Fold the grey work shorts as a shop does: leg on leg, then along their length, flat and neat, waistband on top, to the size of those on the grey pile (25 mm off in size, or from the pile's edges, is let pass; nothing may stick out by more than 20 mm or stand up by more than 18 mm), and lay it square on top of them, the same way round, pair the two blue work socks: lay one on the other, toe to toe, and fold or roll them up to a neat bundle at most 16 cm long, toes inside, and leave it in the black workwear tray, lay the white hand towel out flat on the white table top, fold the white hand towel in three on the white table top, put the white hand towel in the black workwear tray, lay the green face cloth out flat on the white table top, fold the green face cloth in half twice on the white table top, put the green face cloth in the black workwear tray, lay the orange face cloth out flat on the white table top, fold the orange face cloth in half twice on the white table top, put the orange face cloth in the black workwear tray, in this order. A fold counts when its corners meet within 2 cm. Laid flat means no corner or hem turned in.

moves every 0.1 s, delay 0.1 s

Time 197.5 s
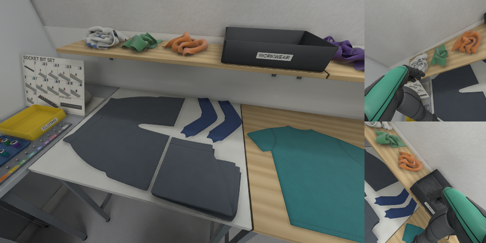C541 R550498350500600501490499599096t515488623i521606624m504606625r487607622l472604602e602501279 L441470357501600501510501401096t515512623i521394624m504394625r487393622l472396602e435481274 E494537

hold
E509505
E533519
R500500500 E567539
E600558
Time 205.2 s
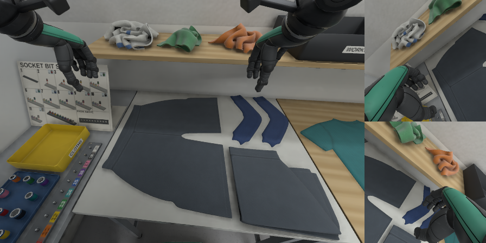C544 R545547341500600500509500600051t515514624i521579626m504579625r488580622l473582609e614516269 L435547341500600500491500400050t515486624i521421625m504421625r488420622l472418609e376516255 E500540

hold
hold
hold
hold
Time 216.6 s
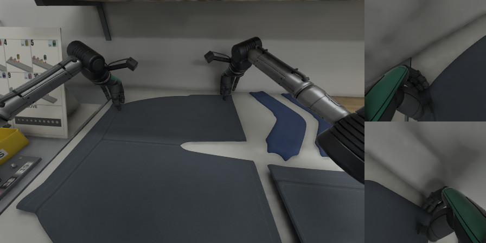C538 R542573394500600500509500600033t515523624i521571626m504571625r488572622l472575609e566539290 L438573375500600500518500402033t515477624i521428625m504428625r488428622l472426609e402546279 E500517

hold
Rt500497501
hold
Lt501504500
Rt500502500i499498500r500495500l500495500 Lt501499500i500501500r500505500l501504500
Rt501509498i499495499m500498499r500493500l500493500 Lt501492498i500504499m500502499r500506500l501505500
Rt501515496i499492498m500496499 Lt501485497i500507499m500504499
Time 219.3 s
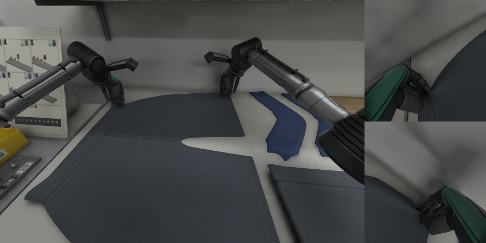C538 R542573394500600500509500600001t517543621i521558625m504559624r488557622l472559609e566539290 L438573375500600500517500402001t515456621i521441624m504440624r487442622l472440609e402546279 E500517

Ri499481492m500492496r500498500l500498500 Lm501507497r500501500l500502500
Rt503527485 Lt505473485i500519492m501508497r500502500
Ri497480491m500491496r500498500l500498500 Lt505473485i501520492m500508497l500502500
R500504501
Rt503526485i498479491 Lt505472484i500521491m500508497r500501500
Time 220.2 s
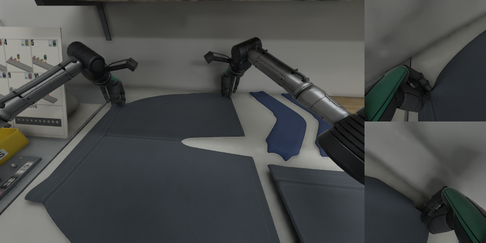C538 R541573394500600500509500600000t514546621i517560625m503559624r488554622l472556609e566539290 L438573375500600500517500402000t516454621i523441625m504442624r487445622l472443609e402546278 E500517

Lr500501500l500501500
R501503500 L498504500500499500500t506472485m501508497
R501499498501500500500 L500500498501500500500t505472484r500501500
R500494495502500500500 L500495496502501501500i497521491m501509496r500501500
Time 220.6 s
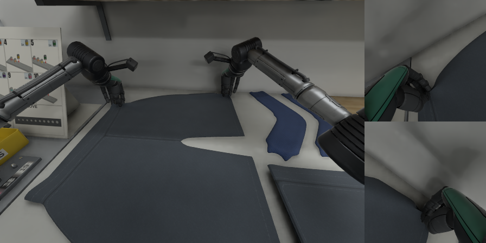C538 R542573394500600500509500600000t514546621i517560625m503559624r488554622l472556609e567539290 L438573375500600501518501402000t515454621i523442625m504442624r487446622l472444609e402546278 E500517

R500490493503501500500t505526485i503478491 L499491495502501501500i497522491m500510496r500502500l501501500
R500487492504501500500 L499489494503501501500
R500487488504500500500m501491497l500499500 L499489492504501500500t505473484
R499489485504500500500i501477491r500499500 L499492491504502500500t508472484i504524490l500501500
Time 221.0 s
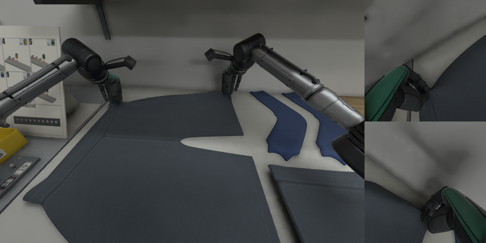C538 R541569391500600505509495599000t516547621i519560625m504557624r488554622l472556609e573540288 L438570373499600505516505401000t512453621i516441626m504442625r487447622l473445609e399545276 E500517

R499490484504500499500t503526485m501492497 L499493491504503501500m501510496r500501500
R499490484504500499500t503526485i499477490r500498500l500499500 L499494491504502501500
R498490484504500500500m500493496l500499500 L499494491504502500500
R498491484504500500500i496477490m500493497 L499494490504503500500
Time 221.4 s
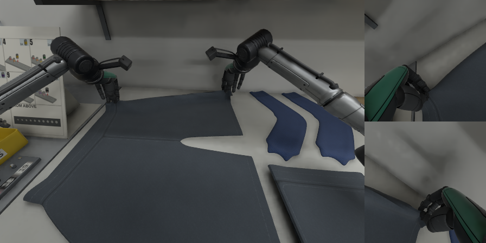C538 R541564385501599512509488599000t518550620i524559626m504555624r488553622l472555609e582543285 L437566370498599511513511402000t512453621i517441626m503442625r487448622l473446609e394546272 E500517

R499491482504499500500i502476490 L499494490505502501500
R498491481504499500500e517500490 L499494489505502501500
R498491481504500499500l501499500 L499493489505503500500
R498491481505500499500t502524486i497476490m501494497r500499500 L499493489505502500500
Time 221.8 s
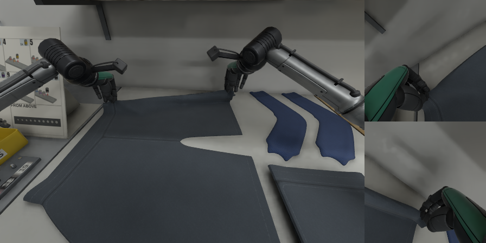C538 R540560378501598519509481598000t518550620i523559626m504553623r488552622l472554609e589544281 L437564366498598518509519402000t512453621i517441626m503442625r487448622l473446609e390546268 E500517

R498493480505500500500 L499494489505502500500
R499492481505500500500t502525485 L500494489505503500500
R499491481504500499500i500475489m501494497l500499500 L499493489505502500500m501510495
R498491480504500499500 L499493489505502500500
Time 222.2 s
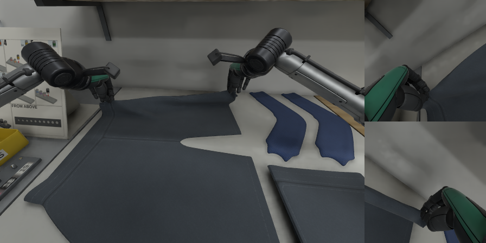C538 R540556370502596527509473596000t517550620i519560626m504552623r488551622l473553609e595545277 L437561361498596526506526404000t512453621i517441626m503442625r487448622l473446609e385546263 E500517

R497490480504500500500 L499494489504503500500
R498488480504500500500 L499495489504503500500
R498487479504500500500 L499495489505502500500
R499487479504500499500e510495492 L499495489504502500500
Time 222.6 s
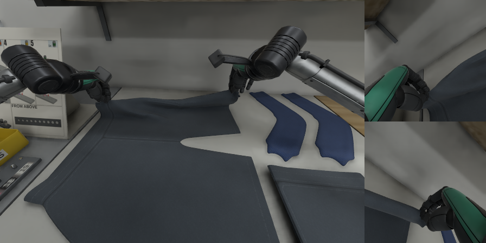C538 R539552361503594533509467594000t518550620i521560626m505553623r488551622l473552609e600545273 L436558357499594533502533406000t512453621i517441626m503443625r487448622l473446609e381546257 E500517

R499487479504500499500e510494492 L499494489504502500500
R498487480504500500500 L499494489505502500500
R498488480504500500500 L498495489505502500500
R498487480504500499500 L498495490504502500500
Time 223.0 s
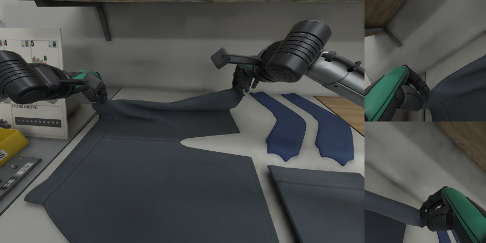C538 R538546353503592540509460591000t518550620i522560626m505553623r488551622l473552609e604544270 L436556353500592540499540408000t512453621i517441626m503443625r487448622l473446609e378545252 E500517

R499487481504500499500 L499495491503503500500
R498488483503500500500 L500496492502502500500
R498489484502500500500 L500497493502502500500
R499488484502500500500 L500497494502502500500
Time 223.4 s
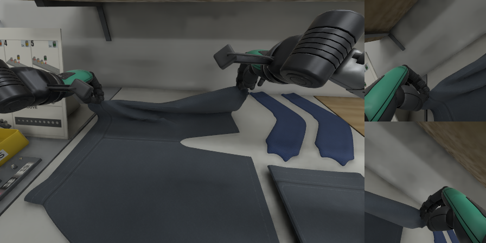C538 R537541345504589545508455589000t518550620i522560626m505553623r488551622l473552609e606543268 L435554349501589545496545411000t512453621i517441626m503443625r487448622l473446609e375543246 E500517

R499488484502500500500 L499497494502502499500
R498489484502500500500 L499497494502502499500
R498488484502500499500 L499497494502501500500
R499489485502500499500e503492498 L499497494502501500500
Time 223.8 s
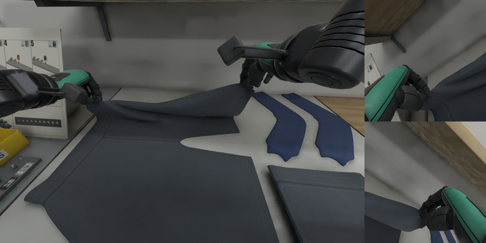C538 R537536338504588548508452587000t518550620i522560626m505553623r488551622l473552609e607541267 L435553347503588548494548412000t512453621i517441626m503442625r487448622l473446609e373542242 E500517

R499493490 L500498496502501500500
L500499498
R500499500
hold
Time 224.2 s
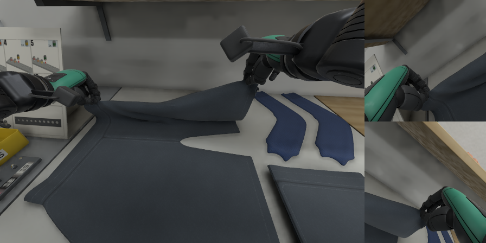C538 R536533334505587550508450586000t518550620i522560626m505553623r488551622l473552609e608539267 L435552345504587550493550414000t512452621i517440626m503442625r487448622l473446609e373541240 E500517

hold
hold
R500500500 L500500500e500496500
R500501500 Le500494499
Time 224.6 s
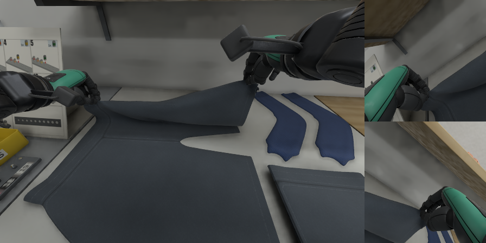C538 R536533334505587550508450586000t518550620i522560626m505553623r488551622l473552609e608539266 L435552345504587550493550414000t512452621i517440626m503442625r487448622l473446609e372541240 E500517

Re502496495 L499500500e500494497
Re502493493 Le501493497
Re502491492 L500501499e501490497
Re502490491 Le501488496
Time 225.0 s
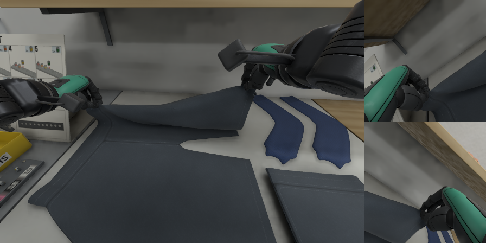C537 R536536335505587550508450586000t518550620i522560626m505553623r488551622l473552609e608540266 L435555347504587550493550414000t512452621i517441626m503442625r487448622l473446609e373541241 E500517

R500501500e502489490 Le501488496
Re502487489 Le502487496
Re502486488 Le502485496
R500501499e502484488 Le502484496
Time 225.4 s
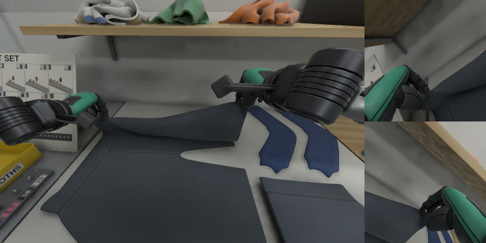C534 R536545340505587550508450586000t518550620i522560626m505553623r488551622l473552609e609544267 L435564351504587550493550414000t512452621i517440626m503442625r487448622l473446609e373545243 E500517

Re502483488 Le503484496
Re501483488 Le503483496
Re501482488 Le503482496
Re500482489 Le504484497
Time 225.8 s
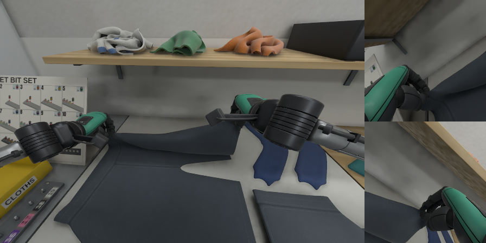C531 R536557346505587550508450586000t518550620i522560626m505553623r488551622l473552609e609549268 L435576357504587550493550414000t512452621i517440626m503442625r487448622l473446609e374550248 E500517

Re500483489 Le504485497
R500500499e500483490 Le504484497
Re499483491 Le504485497
Re499484491 L500500499e504486497
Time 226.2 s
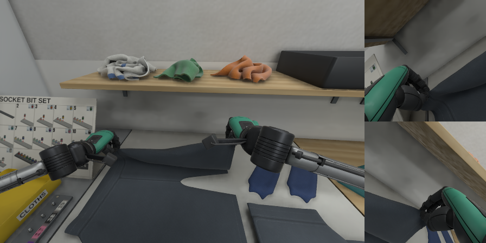C528 R536570352505587550508450586000t518550620i522560626m505553623r488551622l473552609e609553269 L435589363504587550493550414000t512452621i517440626m503443625r487448622l473446609e376555252 E500517

Re499483492 Le505486497
R500500499500500501500e498483492 Le505486498
Re498484493 Le505486498
Re498484494 Le505487498
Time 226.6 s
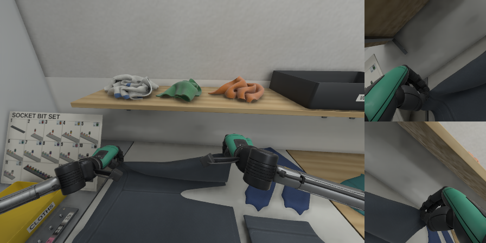C525 R536581357504587550508450586000t518550620i522560626m505553623r488551622l473552609e608557271 L435600368504587550493550414000t512452621i517440626m503443625r487448622l473446609e378560257 E500517

Re497485494 Le505488498
R500499499e497486495 L500499499e505489498
Re498488496 Le504490498
Re498490497 Le504492499
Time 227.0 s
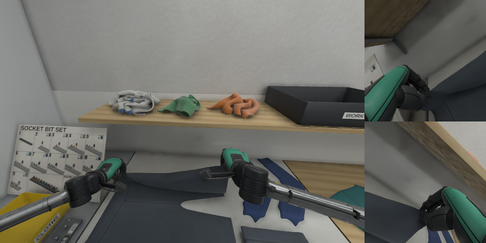C523 R536591361504587549508450586000t518550620i522560626m505553623r488551622l473552609e607561273 L435610372504587550493550413000t512452621i517440626m503443625r487448622l473446609e381565260 E500517

R500499500e498492498 L499499500e503494499
Re498493498 L500498500e503495499
R500498500 Le502496499
hold
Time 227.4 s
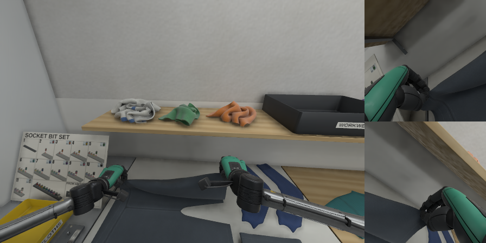C522 R536597364504587549508450586000t518550620i522560626m505553623r488551622l473552609e606563274 L435616375503587549493550413000t512452621i517440626m503443625r487448622l473446609e382568262 E500517

hold
hold
hold
hold
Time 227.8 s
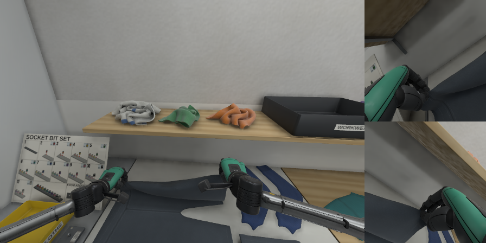C521 R536598364504587549508450586000t518550620i522560626m505553623r488551622l473552609e606563275 L435617375503587549493550413000t512452621i517440626m503443625r487448622l473446609e382568262 E500517

hold
E499502
E497519
E493549
E488581
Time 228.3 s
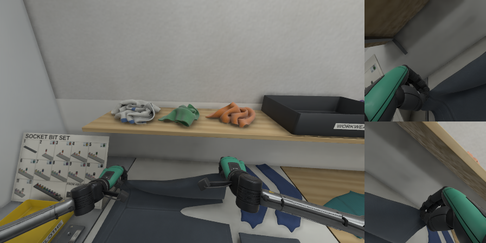C522 R535597364504587549508450586000t518550620i522560626m505553623r488551622l473552609e606563275 L434616375503587550494550413000t512452621i517440626m503442625r487448622l473446609e382568262 E500518

E485602
E484603
E487583
E492550
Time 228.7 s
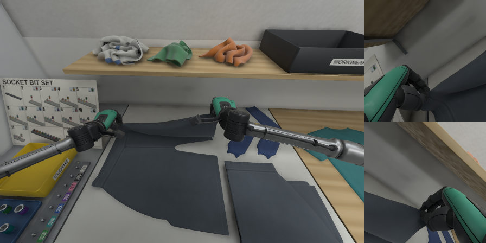C544 R528590369501587550503450587000t518550620i522560626m505553623r488551622l473552609e604556284 L427609374501587550498550413000t512452621i517440626m503442625r487448622l473446609e381561259 E497540

hold
hold
hold
hold
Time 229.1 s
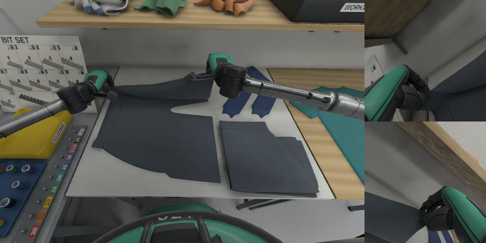C554 R525588372500587550501450587000t518550620i522560626m505553623r488551622l473552609e602553289 L423607375499587550500550413000t512452621i517440626m503442625r487448622l473446609e380558258 E495550

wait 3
B493501500
B480502500
B465503500
B454503500
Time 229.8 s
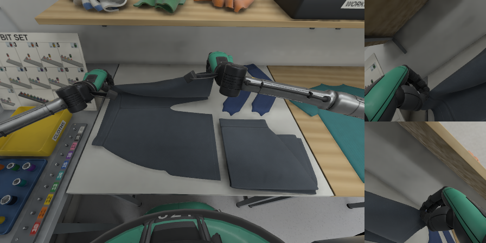C555 R525589371500587549501451587000t518550620i522560626m505553623r488551622l473552609e602553286 L423608374499587549500549413000t512452621i517440626m503442625r487448622l473446609e380558256 E495550

B447504500
B447504500
B453504500
R500502503 B464503500
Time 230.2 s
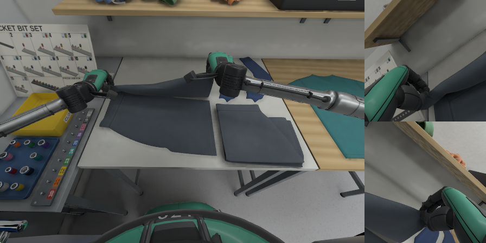C554 R525587372500587550501450587000t518550620i522560626m505553623r488551622l473552609e602553290 L423606375499587550500550413000t512452621i517440626m503442625r487448622l473446609e380558259 E495550

B478502500
hold
hold
hold
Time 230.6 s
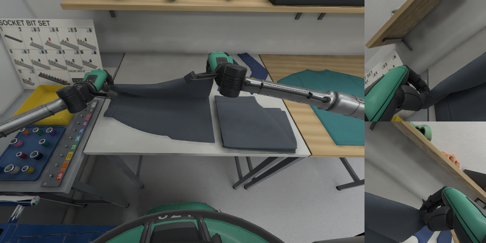C554 R525587372500587550501450587000t518550620i522560626m505553623r488551622l473552609e602553290 L423606375499586550500550414000t512452621i517440626m503442625r487448622l473446609e380558259 E495550

hold
hold
hold
hold
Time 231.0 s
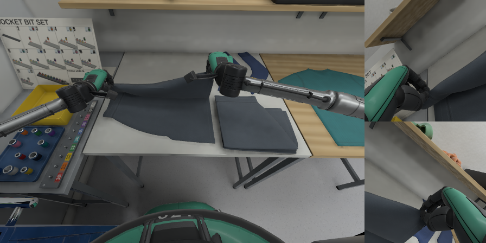C554 R525588372500587550501450587000t518550620i522560626m505553623r488551622l473552609e602553289 L423607375499587550500550413000t512452621i517440626m503442625r487448622l473446609e380558258 E495550

hold
hold
hold
hold
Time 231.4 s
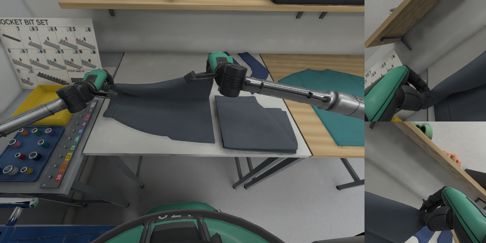C554 R525588372500587550501450587000t518550620i522560626m505553623r488551622l473552609e602553288 L423607375499587550500550413000t512452621i517440626m503442625r487448622l473446609e380558258 E495550

hold
R500506492 L500502498500501500500
R499513484 L499505496500502500500
R499516481 L499505494500502500500
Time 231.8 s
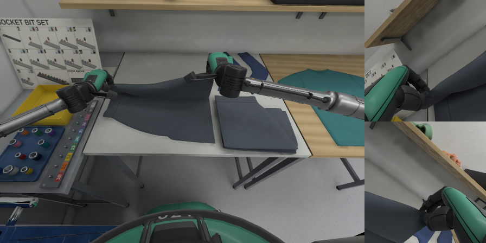C554 R525589371500587550501450587000t518550620i522560626m505553623r488551622l473552609e602554288 L423607374500587550500550413000t512452621i517440626m503442625r487448622l473446609e380558258 E495550

R499516480 L499504494500502500500
R500515480 L499505495500502500500
R500516481 L499505495500502500500
R499516481 L499505495500502500500
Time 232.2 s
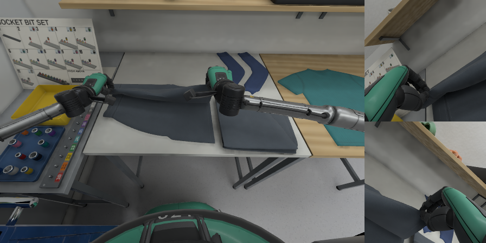C554 R524596362500587550501450587000t518550620i522560626m505553623r488551622l473552609e604557285 L423610372501587550497550413000t512452621i517440626m503442625r487448622l473446609e379558256 E495550

R499515481 L499505495500502499500
R499515481e502504496 L499505495500502499500
R500516481e502504495 L499505495500502500500
R500516482e501505495 L499507494500502500500
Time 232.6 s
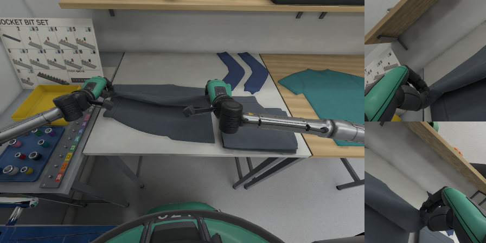C554 R524603354500587550501450587000t518550620i522560626m505553623r488551622l473552609e605559282 L422612370503587550495550413000t512452621i517440626m503442625r487448622l473446609e378558254 E495550

R499517482 L499509493500502500500
R499517482499500499500 L499510492499502500500
R499516482 L500509492499502500500
R499516481499500500500 L500509492499502500500
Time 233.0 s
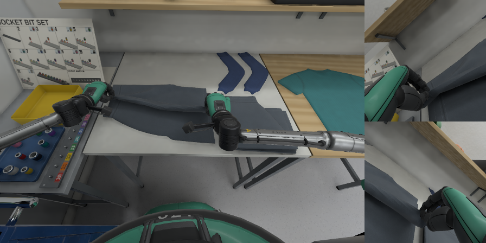C554 R524610346500587549501451587000t518550620i522560626m505553623r488551622l473552609e605562280 L422616367505587549492549413000t512452621i517440626m503442625r487448622l473446609e378559252 E495550

R499516481 L499509493499502500500
R499517482499500500500 L499509493499502500500
R499517482498500500500 L499509493499502500500
R499516482 L499509493
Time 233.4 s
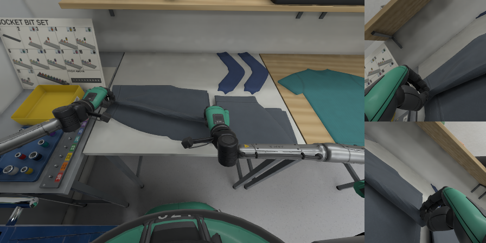C554 R523618338500588548500452588000t518550620i522560626m505553623r488551622l473552609e605566278 L422620364506588548489548413000t512452621i517440626m503442625r487448622l473446609e378560250 E495550

R499515483 L499509493499501500500
R500510489 L500505495499501500500
L500502498
hold
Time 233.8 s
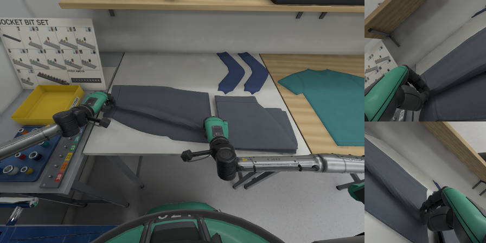C554 R523624332500588547501453588000t518550620i522560626m505553623r488551622l473552609e604569276 L422623361507588546488547412000t512452621i517440626m503442625r487448622l473446609e377560249 E495550

hold
hold
R500499499498500500500i498475489m500494497 L500499499499500501500
R500499499496500500500t500516491i498480492m500497498r499501500l500502500 L500499499497500501500t506481490i503520492m501507496r500498500l500499500
R500499499495500500500t498497500i499492496m500504500r499507500l499506500e501494504 L500499499495500501500t504500500i503508497m501501499r500494500l500494500
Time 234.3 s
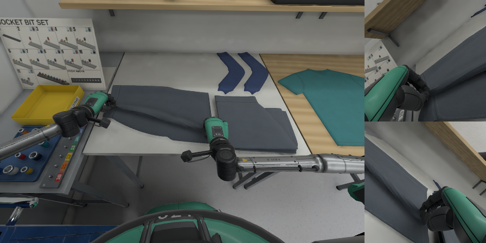C554 R523624332500589546501454589000t518550620i522560626m505553624r488551622l473552609e604569276 L422624361507589546487546412000t512452621i517440626m503442625r487448622l473446609e377560249 E495550

R500499498495500500500t497487504i500497499m500505502r500507500l500506500 L500499499495500501500t502511503i503502499m500499500r500493500
R501499498495500500500t497479504i500503499m500511502r500511500l500509500 L500498499496500501500t500519503i500495499m500493500r500489500l500489500
R501499498495499500500t497482504i500500499m500507502r500504500l500505500 L500499498495500500500t500515503i500499499m500497500r500497500l500496500
R500499499495499500500t499486501i500507499m500508500r500507500l500508500 L500499498495500500500t500512501i500493500m500494500r500494500l500493500
